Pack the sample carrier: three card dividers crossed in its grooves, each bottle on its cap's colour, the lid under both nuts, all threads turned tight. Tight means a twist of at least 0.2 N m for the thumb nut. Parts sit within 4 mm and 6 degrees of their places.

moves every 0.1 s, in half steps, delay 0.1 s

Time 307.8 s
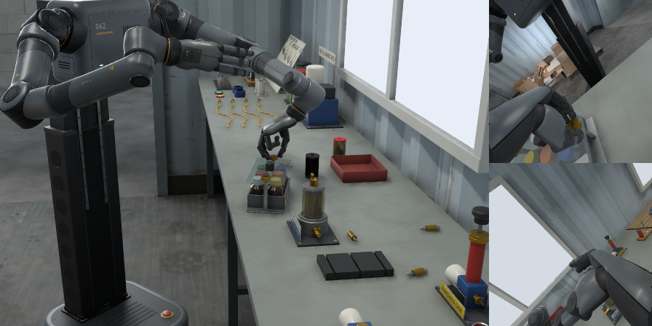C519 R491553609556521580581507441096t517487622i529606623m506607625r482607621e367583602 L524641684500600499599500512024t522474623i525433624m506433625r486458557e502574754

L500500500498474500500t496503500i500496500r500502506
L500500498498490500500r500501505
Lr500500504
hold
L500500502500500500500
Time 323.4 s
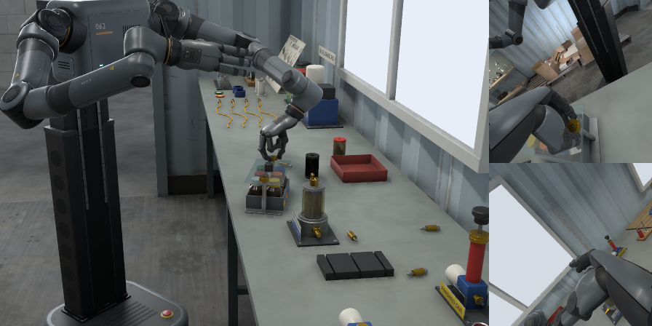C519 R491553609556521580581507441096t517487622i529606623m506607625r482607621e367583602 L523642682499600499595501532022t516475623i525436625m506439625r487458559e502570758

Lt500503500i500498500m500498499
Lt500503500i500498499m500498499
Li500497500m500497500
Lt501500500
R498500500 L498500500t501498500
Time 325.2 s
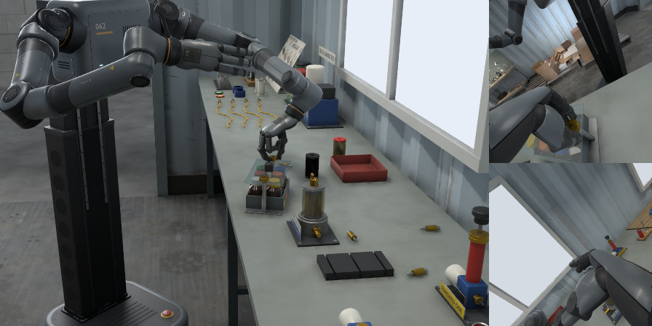C519 R491553609556521580581507441096t517487622i529606623m506607625r482607621e367583602 L523642683499600499595501532020t517474624i525437625m506437625r487460566e502571758

L500498500t503469487r500500497
Lt503468487i498519493m500517492r500500497
hold
Lt502475491i499515495m500514494r500500497
Lt502478493i499513496m500512495r500500497
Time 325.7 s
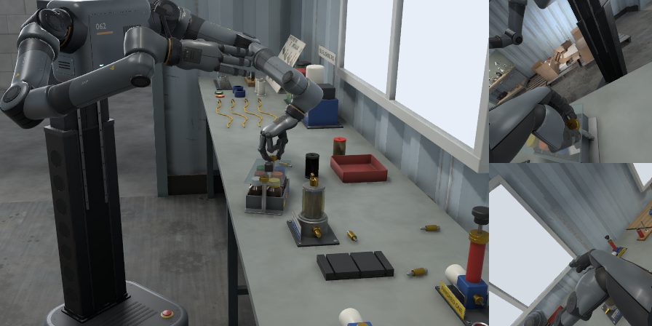C519 R491553609556521580581507441096t517487622i529606623m506607625r482607621e367583602 L523642683499600499595501532017t517471623i525438625m506438624r487460562e502571758

Lt502477492
Lr500499497
hold
hold
L500498500500524498500r500499499
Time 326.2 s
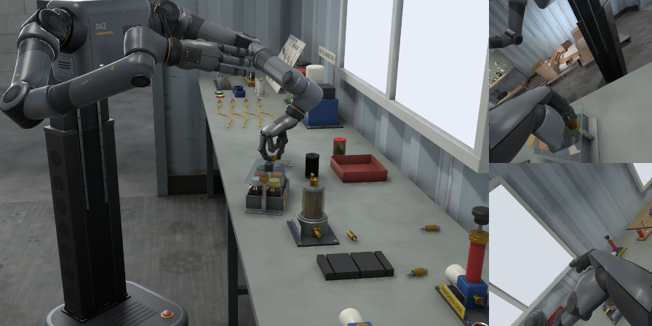C519 R491553609556521580581507441096t517487622i529606623m506607625r482607621e367583602 L523642683499600499595501532018t517472623i525437625m506438625r487459557e502571758

L500498500500548498500
L500498500500554500500t502474491i499515495m500514494r500499499
L500498500500554500500t500471489i499517494m500515493r500499500
R500498502 L502496502500556500500t499468487i498519493m500516492
L502498502502552500500
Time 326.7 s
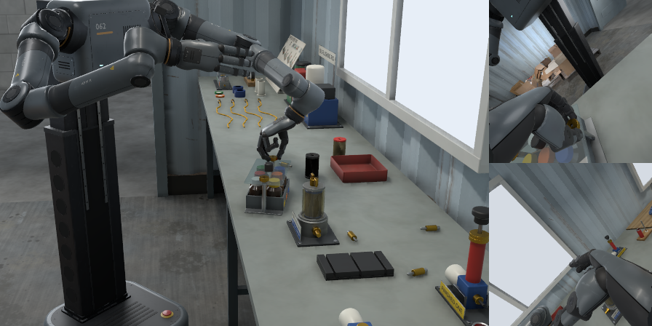C519 R491554609556521580581507441096t517487622i529606623m506607625r482607621e367583602 L523642683499600499600501496017t522471623i525437625m506439625r486457556e503571749

R500500500 L502498498502534498500t496469487
Li499517493
hold
hold
hold
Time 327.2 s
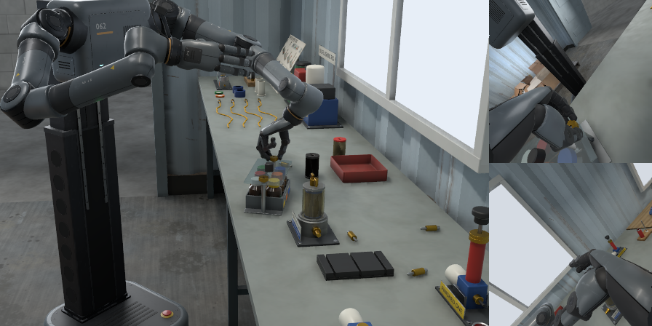C519 R491553609556521580581507441096t517487622i529606623m506607625r482607621e367583602 L524642683500600500596500471015t522471623i525440624m506438624r486457557e503571744

Lt495469487i499514495
L496498496500504500500
L495498492500508500500t494469487
L495498490500512500500
L493496491498518500500
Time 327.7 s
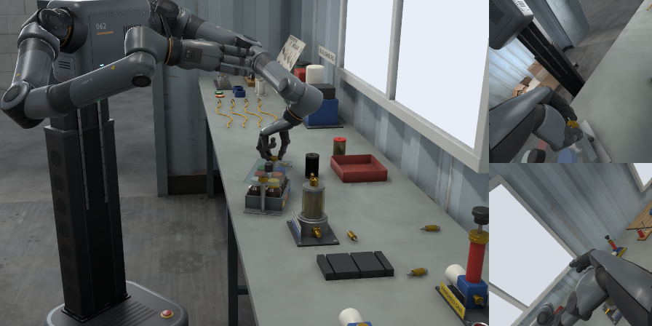C519 R491553610556521580581507441096t517487622i529606623m506607625r482607621e367583602 L524642683500600500595500468015t522471624i525440624m506438624r486457557e503571743

R496500496 L493496491500524500500t493469486i499514494
L493498491500528500500
L491496491500524500500
L491496491498514500500t491469486
hold
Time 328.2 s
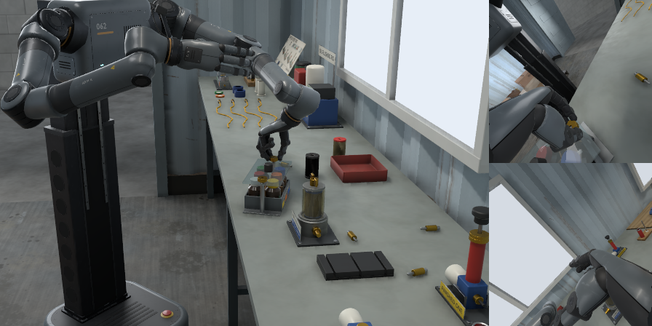C519 R491553610556521580581507442096t517487622i529606623m506607625r482607621e367583602 L524642682500600500588500452015t522471623i525440624m506438625r486457557e503571740

L494496495500504500500
hold
hold
Lt495482494i500508497m500510496
Lt499498500i500501500m500501500
Lt500501500i500499500m500499500
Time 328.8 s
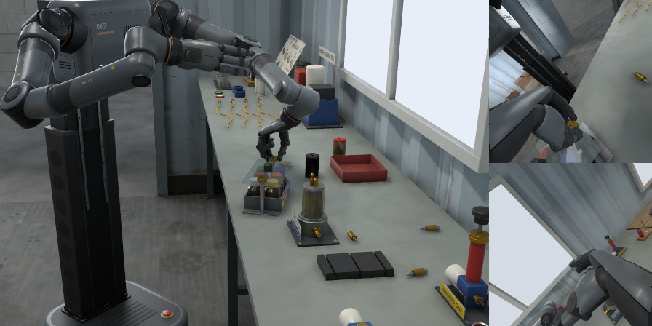C519 R491553609556521580581507441096t517487622i529606623m506607625r482607621e367583602 L524642682499600500587500451016t522471623i525440624m506438625r486457557e503571739

Lt499501500i500499500m500498500
L496498496t498501500i500499500m500498500
R500500500 Lt498501500i500498500m500497500
Lt496506500i501491500m500492500r500501503
L498500500t494508499i501487499m500490500r500502506
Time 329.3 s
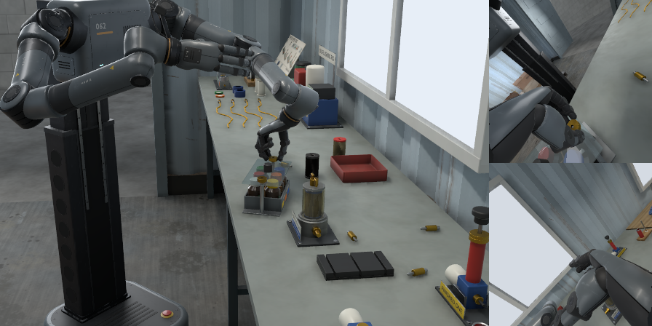C519 R491553609556521580581507441096t517487622i529606623m506607625r482607621e367583602 L523642681499600499586500449024t523476624i525436625m506435625r486457557e503571739

Lt494508499r500503507
Lt497502500i500496500r500501506
Lr500500504
Lr500500503
hold
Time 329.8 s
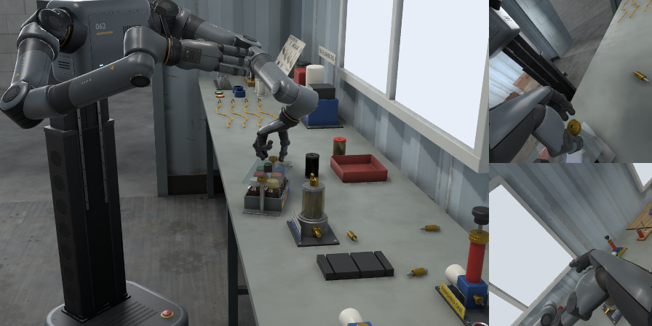C519 R491553609556521580581507441096t517487622i529606623m506607625r482607621e367583602 L523642681499600499586500449040t517482624i526425625m506426625r487459565e503571739

Lt500499500
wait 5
L500502498
hold
L498500500
Le502492502
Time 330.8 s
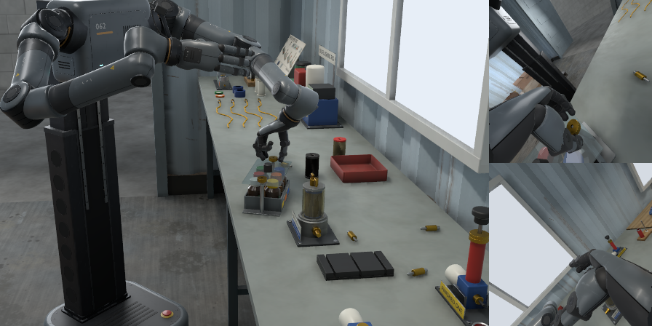C519 R491553609556521580581507441096t517487622i529606623m506607625r482607621e367583602 L523642681499600500586500450039t517481624i526426625m506426625r487460566e502571739

hold
hold
Lt500502500i500498500m500498500
L500498500t500507500i501492500m500493500
L500496500t500511500i501489500m500490500
L500492500t500509500
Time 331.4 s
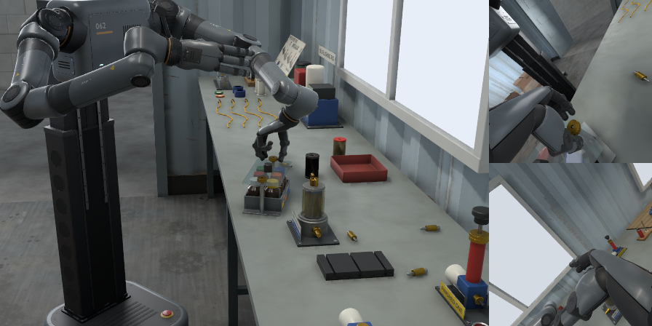C519 R491553609556521580581507441096t517487622i529606623m506607625r482607621e367582602 L523642681499600500586500450043t517483624i526424625m506423625r487460566e503570739

L502476500500498500500e508482503
L504460498500494500500i500499500e513466507
L507460487502478498500e510472499
L514468477506458498500e505484484
L521476468508448497500
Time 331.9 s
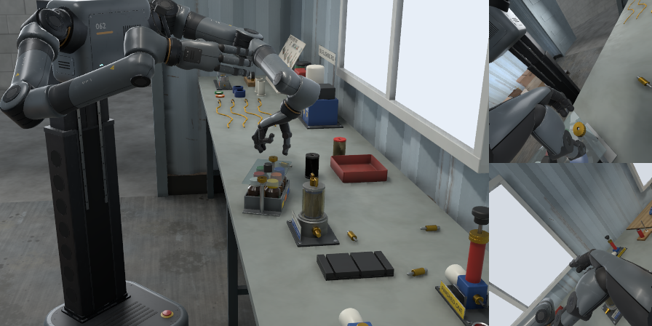C519 R491553609556521580581507441096t517487622i529606623m506607625r482607621e367583602 L524635680500600500590500457060t517491624i527415625m506416625r487460566e505565740

L525478464510446497500
L525478464510444499500
L525476464508444499500
L527476468508444499500
L527476468508444499500
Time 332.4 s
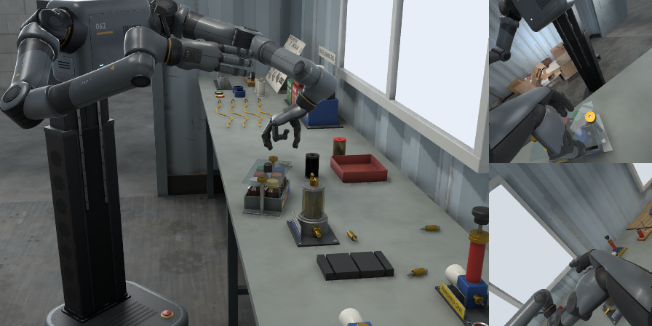C519 R491553609556521580581507441096t517487622i529606623m506607625r482607621e367582602 L530628671499600509600501507060t517492624i527415625m506415625r487460566e504563732

L528478470508444501500
L530476469508444501500
L530476469508444503500
L530474471506446503500
L530472473506446503500
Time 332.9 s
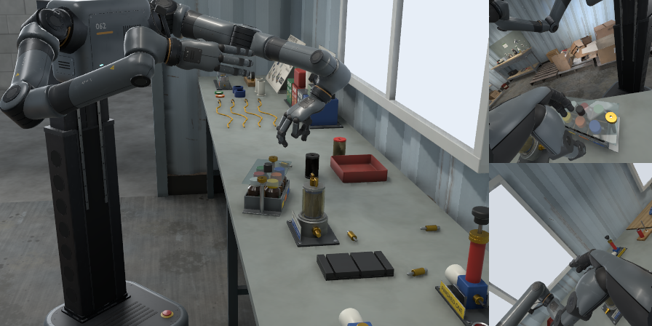C519 R491553609556521580581507441096t517487622i529606623m506607625r482607621e367582602 L538622663489598515582500557060t517492624i527415625m506415625r487460566e503560726

L530472475506444505500
L532470477504444506500
L533468483502444506500
L531466487503444508500e513488541
L530466494503444508500e514486551
